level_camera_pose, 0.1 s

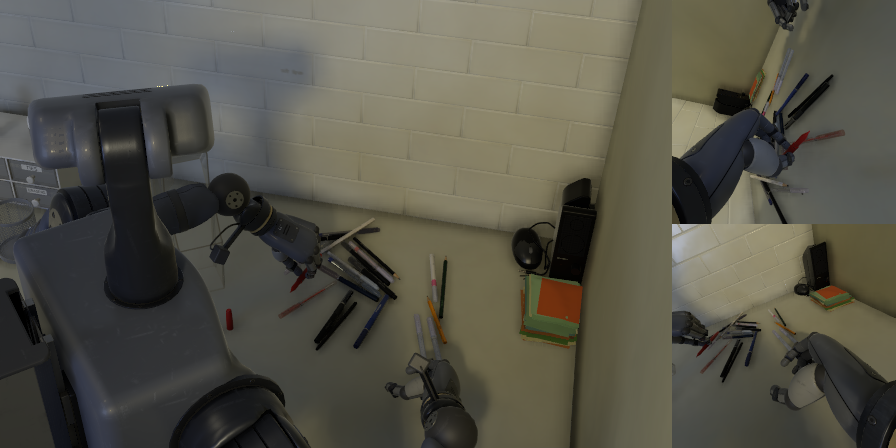R 124 1139 1039, -59 58 56, 69 0 73, 20, tips 15 22 124, 16 71 125, 6 43 74, -10 40 66, -22 39 59. L -42 1136 1293, 16 93 33, -93 3 37, 0, tips 15 -36 124, 16 -57 126, 6 -44 68, -9 -40 60, -21 -40 54. Camera 1190, 1 62 78, 100 -1 0
R531785510441558556569500573020t500500500i500500500m500500500r500500500l500500500 L489784573516593533407503537000t500500500i500500500m500500500r500500500l500500500

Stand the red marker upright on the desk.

R531785510441558556569500573021i500501500 L492781569517596522405511528001t501494498i501506498m500500499r500499499
